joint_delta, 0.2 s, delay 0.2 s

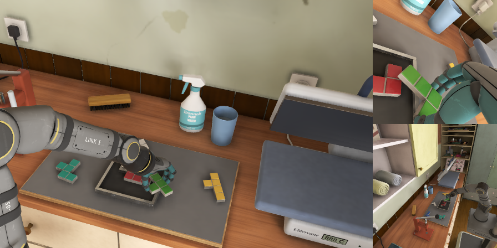R joints -52 19 -67 126 3 13 27, 463 -108 928, 0 1 -100, 79 -62 0, 44, tips 12 11 104, 17 67 105, 3 67 106. Torso joints 536. Base. Camera -159 -302 1656, 76 16 -62, 26 -96 8

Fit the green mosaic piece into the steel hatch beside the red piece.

R390758403382620748829485t501518497i500489499m500493499 B500500500
